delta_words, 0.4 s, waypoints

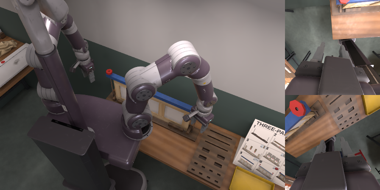R 251 958 572, 1 100 0, 62 -1 -78, 50. L -321 957 897, 0 100 0, 72 0 -70, 50. Base. Camera 1276, -1 78 62, 100 2 0

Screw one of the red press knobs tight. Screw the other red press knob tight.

done
